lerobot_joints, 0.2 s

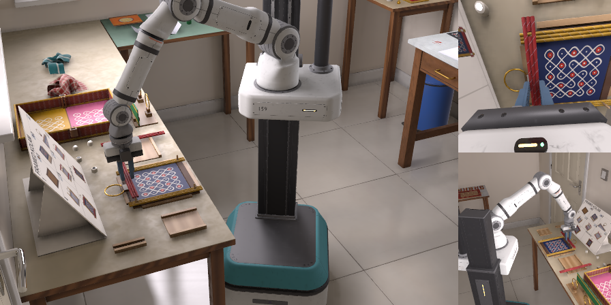R joints 50 57 91 0 33 -79, 432 -450 56, 0 1 -100, -47 88 1, 19. Torso joints 573. Base. Camera 1871 86 1037, -85 -12 -52, -13 99 -2
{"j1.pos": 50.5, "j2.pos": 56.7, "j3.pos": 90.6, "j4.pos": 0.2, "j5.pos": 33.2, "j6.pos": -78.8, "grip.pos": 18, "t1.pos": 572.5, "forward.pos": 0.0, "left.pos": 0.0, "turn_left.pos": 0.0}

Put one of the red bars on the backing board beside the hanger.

{"j1.pos": 50.3, "j2.pos": 57.2, "j3.pos": 90.7, "j4.pos": 0.2, "j5.pos": 32.7, "j6.pos": -79.2, "grip.pos": 0, "t1.pos": 572.5, "forward.pos": 0.0, "left.pos": 0.0, "turn_left.pos": 0.0}
